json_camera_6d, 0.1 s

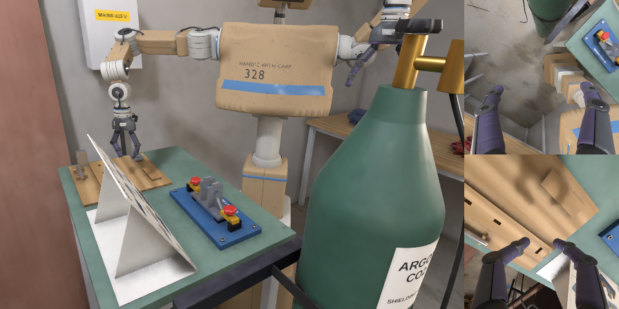R -401 -1 1093, -3 94 33, 96 12 -25, 38, tips 0 -28 146, 0 27 147. L 386 -188 756, -4 92 39, -98 -11 15, 126, tips 0 75 146, 0 -74 147. Base. Camera 560, 4 -92 -39
{"right": {"position": [-0.401, -0.001, 1.093], "rotation": [0.272, -0.312, 0.910, 0.962, 0.116, -0.248], "gripper": 0.038, "thumb": [0.000, -0.028, 0.146], "index": [0.000, 0.027, 0.147]}, "left": {"position": [0.386, -0.188, 0.756], "rotation": [-0.181, 0.376, -0.909, -0.983, -0.107, 0.152], "gripper": 0.126, "thumb": [0.000, 0.075, 0.146], "index": [0.000, -0.074, 0.147]}, "base": [0.000, 0.000, 0.000]}

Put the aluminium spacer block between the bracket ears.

{"right": {"position": [-0.450, -0.013, 1.113], "rotation": [0.402, -0.301, 0.865, 0.915, 0.177, -0.364], "gripper": 0.038, "thumb": [0.000, -0.028, 0.146], "index": [0.000, 0.027, 0.147]}, "left": {"position": [0.386, -0.188, 0.756], "rotation": [-0.181, 0.376, -0.909, -0.983, -0.106, 0.152], "gripper": 0.126, "thumb": [0.000, 0.075, 0.146], "index": [0.000, -0.074, 0.147]}, "base": [0.000, 0.000, 0.000]}
